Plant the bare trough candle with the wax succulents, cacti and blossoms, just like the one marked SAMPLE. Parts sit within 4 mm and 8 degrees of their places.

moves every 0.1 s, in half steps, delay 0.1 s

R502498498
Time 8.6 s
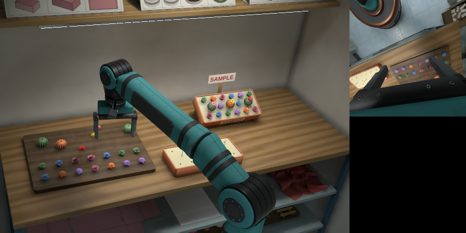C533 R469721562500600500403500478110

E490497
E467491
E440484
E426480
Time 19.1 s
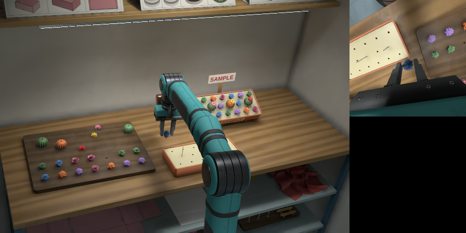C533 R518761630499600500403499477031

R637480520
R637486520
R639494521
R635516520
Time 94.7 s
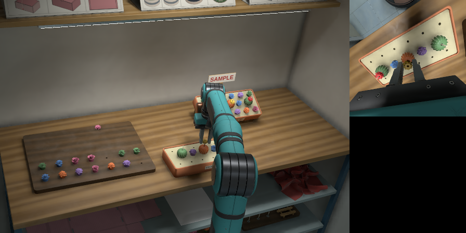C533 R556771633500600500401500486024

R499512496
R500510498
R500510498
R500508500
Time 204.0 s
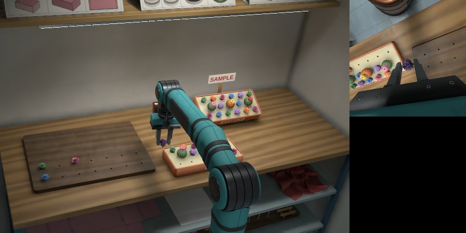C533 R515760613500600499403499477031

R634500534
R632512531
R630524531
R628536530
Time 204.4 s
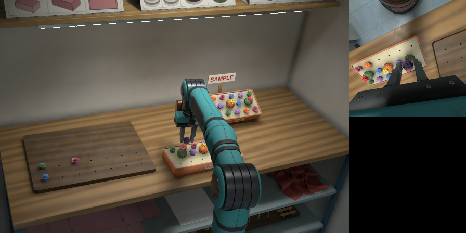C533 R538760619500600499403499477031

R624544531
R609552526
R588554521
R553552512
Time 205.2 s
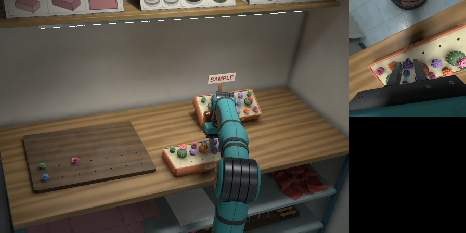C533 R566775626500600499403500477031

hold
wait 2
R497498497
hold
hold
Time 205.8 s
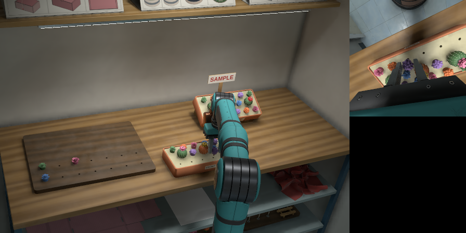C533 R566776626500600500403500477031

R499498498
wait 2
R499500498
R498506500
R500510500
R500512500
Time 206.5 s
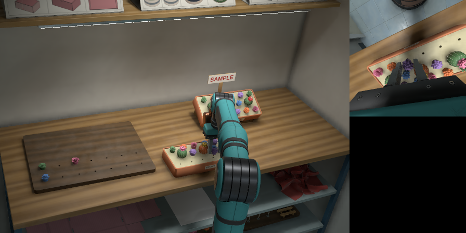C533 R566776626500600500403500477031

R500512500
R498512500
R499512498
R499512498
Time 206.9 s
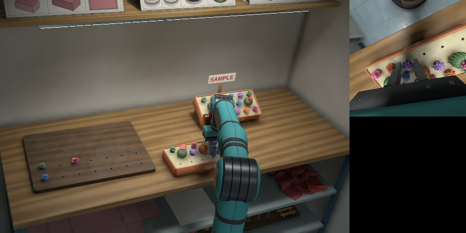C533 R566779626500600500403500477031

R500510498
R500510498
hold
R499502498
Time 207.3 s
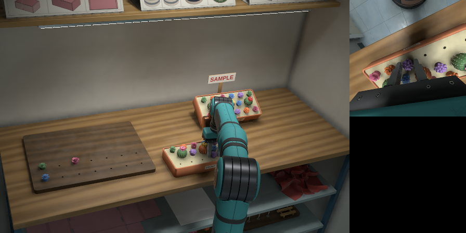C533 R566781626500600499403500477031

hold
hold
R499498498502500500508
hold
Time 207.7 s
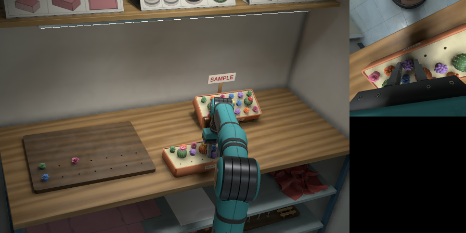C533 R566782626500600500403500477031

hold
R500498498
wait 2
R500494498
R499476498
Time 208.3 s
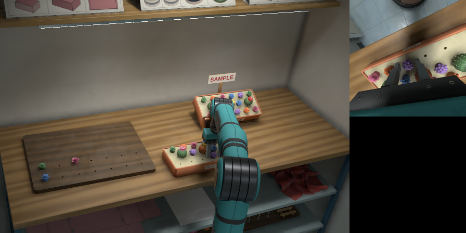C533 R566782626500600500403500477039

R499454498
R496420499
R490396498500500500504
R459396490
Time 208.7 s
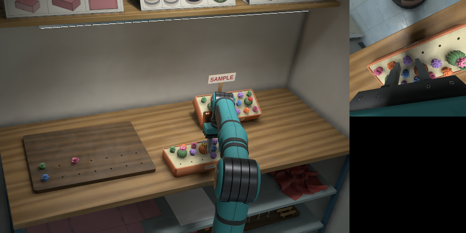C533 R566773626500600500403500477039

R424414484
R392448479
R376476477
R368498475
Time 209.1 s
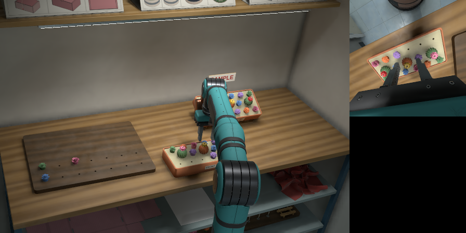C533 R553760624500600500403500477043

R364508474
R364512474
R365512472
R364512474
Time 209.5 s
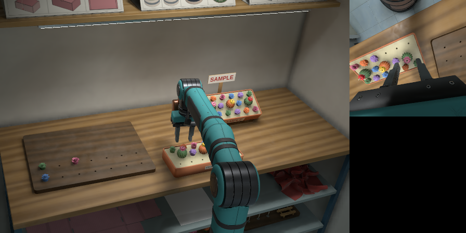C533 R529761620501600500403501477043

R364514474
R366514474
R366514474
R366512474
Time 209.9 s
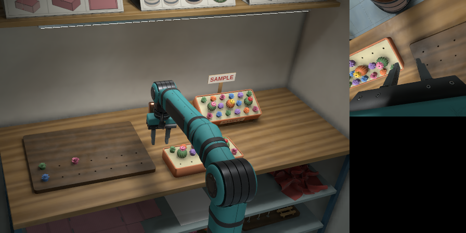C533 R506763616501600500403501477043

R364512474
R366514474
R366514474
R366512474
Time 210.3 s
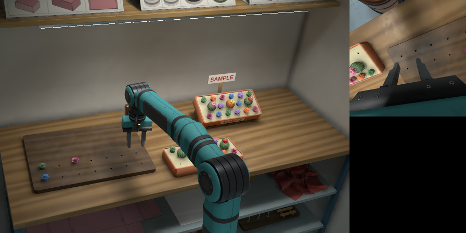C533 R482766611501600500403501477043

R366514474
R366512474
R366512474
R366512474
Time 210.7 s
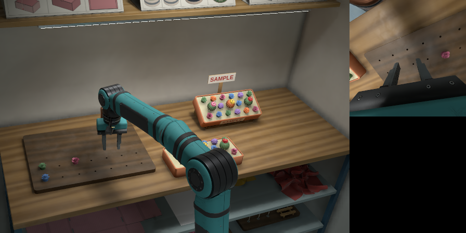C533 R459768607501600500403501477043

R366512475
R368512475
R368512475
R368512475
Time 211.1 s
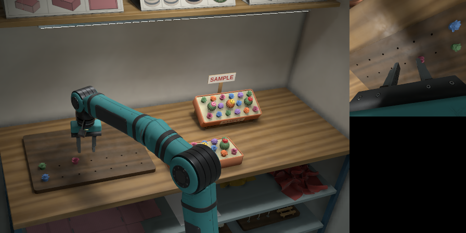C533 R435771603501600500403501477043

R368512475
R368510475
R372512476
R386518479
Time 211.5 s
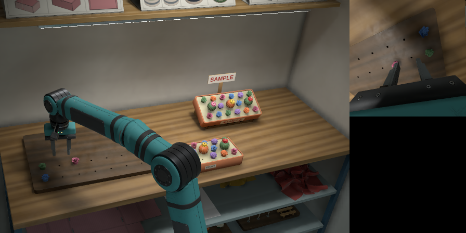C533 R412773599501600500403501477043

R408528482
R443534489
R475534492
R495524497
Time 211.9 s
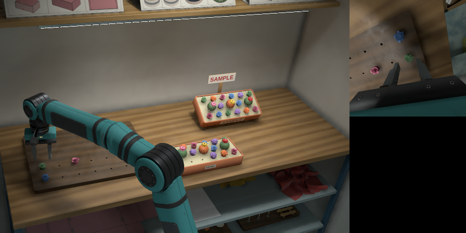C533 R397779596501600500403501477043

hold
hold
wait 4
R504496499
hold
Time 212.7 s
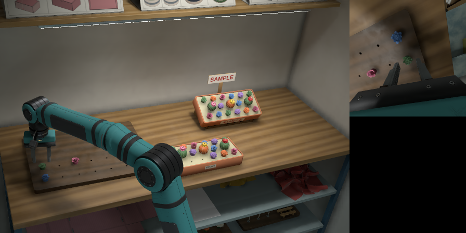C533 R397781596500600500403500477043

hold
R504496499
hold
hold
R502506500
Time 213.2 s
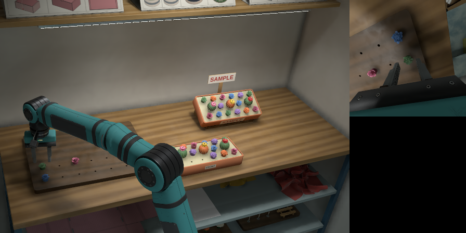C533 R397781596500600500403500477043

R502518500
R502530500
R502532499500500500497
R500528498
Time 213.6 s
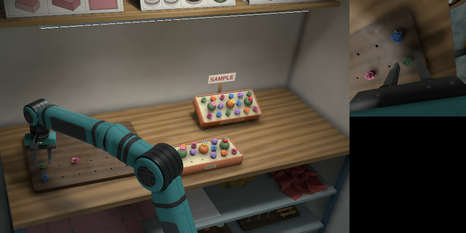C533 R397785596500600500403500477042

R502520499500500500497
R502510499
R502502499500500502497
hold
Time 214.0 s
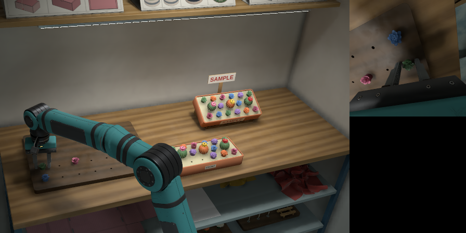C533 R397789596500600500403500477034

R502496499500500500497
hold
R502496499500500500497
hold
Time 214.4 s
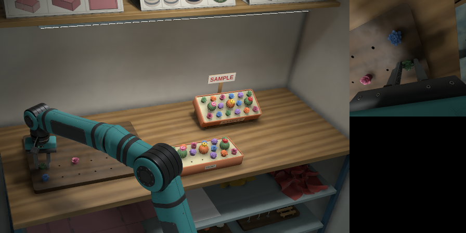C533 R397789596500600500403500477032

R502496500500500500497
hold
hold
hold
R502476499
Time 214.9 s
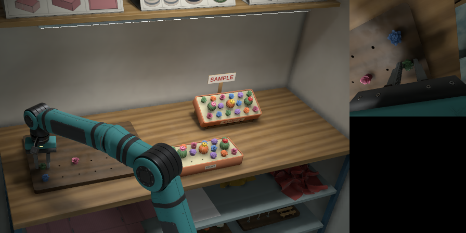C533 R397789597500600500403500477031

R502452499
R509418498
R520398501
R554404507
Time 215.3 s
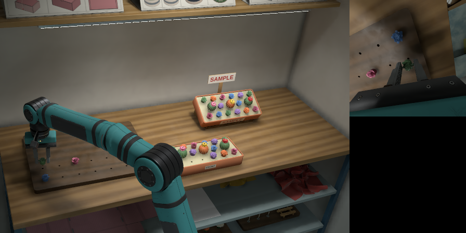C533 R397780597500600500403500477031

R591426513
R621454516
R632470517
R636482518
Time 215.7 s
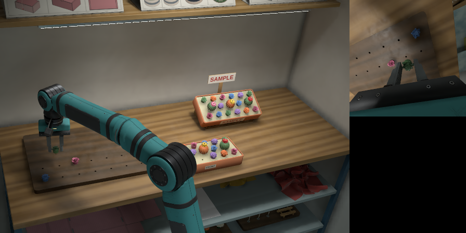C533 R413768599500600500403500477031

R635488520
R637488520
R637488520
R637488520
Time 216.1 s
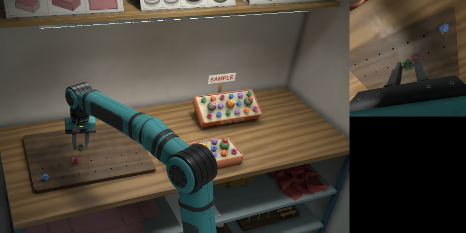C533 R436766603500600500403500477031

R635488520
R635488520
R636488518
R638488518
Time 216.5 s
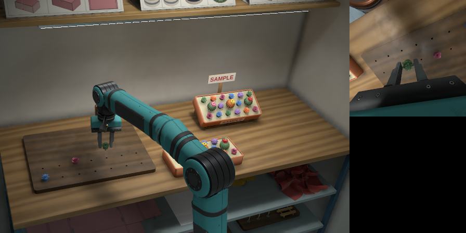C533 R459765606500600500403500477031

R638488518
R637488520
R637488520
R637490520
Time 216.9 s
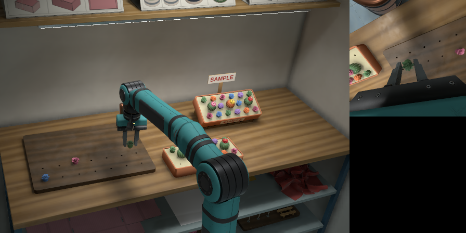C533 R483763610500600500403500477031

R637490520
R635488520
R635488520
R635488520
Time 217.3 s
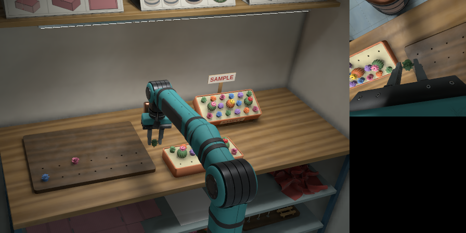C533 R506762614500600500403500477031

R637492520
R635498520
R635506520
R631520519
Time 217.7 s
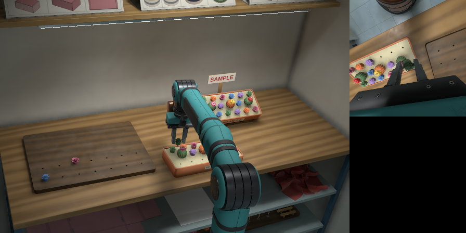C533 R530761617500600500403499477031

R625536519
R605552517
R581560513
R548558505
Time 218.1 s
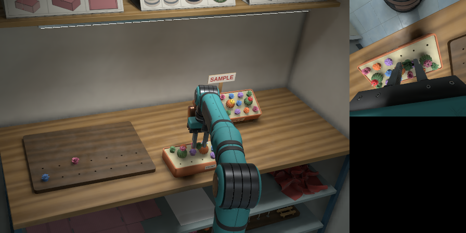C533 R550768620500600500403499477031

R522548501
R506528499
R500512500
hold
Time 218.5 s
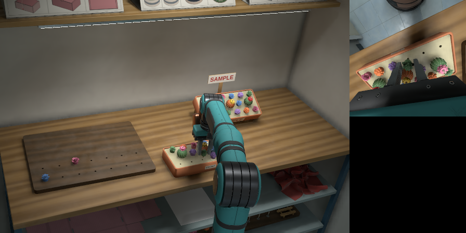C533 R555776621500600500403500477031

hold
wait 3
R497498497
hold
hold
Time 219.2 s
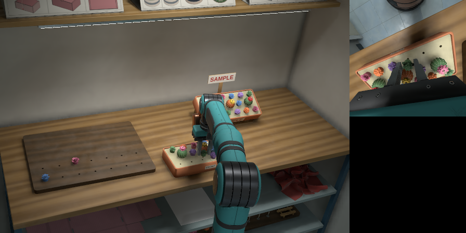C533 R555776621500600500403500477031

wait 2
R500502498
R500506498
R500510498
R499512498
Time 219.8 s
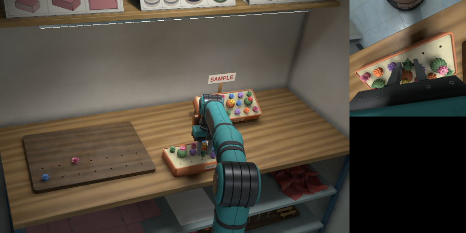C533 R555776621500600500403500477031

R499512498
R499512498
R500512498
R500512498
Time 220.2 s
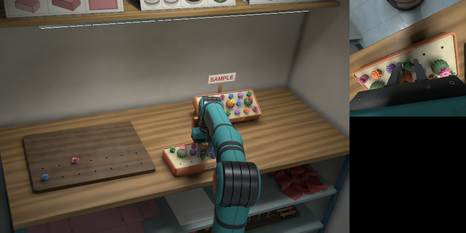C533 R554779621500600500403500477031

R500512500
R500510498
hold
hold
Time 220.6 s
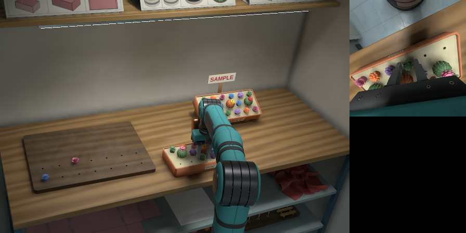C533 R554781621500600500403500477031

hold
R499500498500500500508
hold
hold
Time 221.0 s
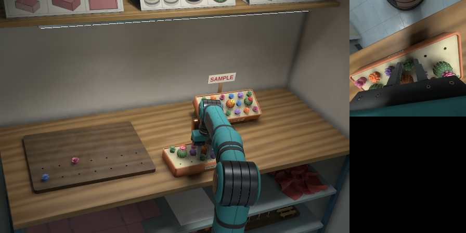C533 R555782621500600500403500477039

hold
R500474500
R500450500
R495414497
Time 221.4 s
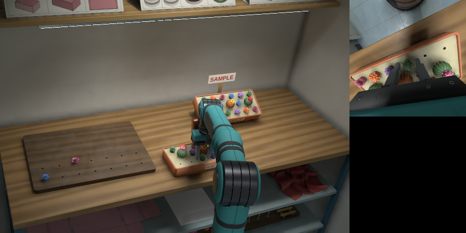C533 R554780621500600500403500477039

R481392492500500500504
R446400483
R409426474
R381462466
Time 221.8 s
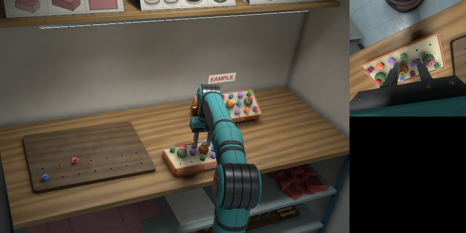C533 R549764620500600500403500477043

R367486462
R364502459
R363510461
R363512461
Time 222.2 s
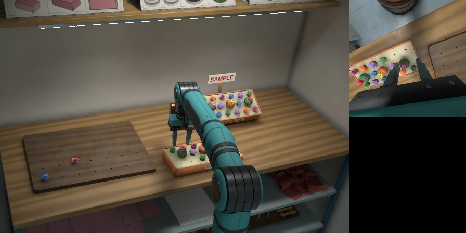C533 R527761614501600500403501477043

R363514461
R363514461
R363514461
R363514461
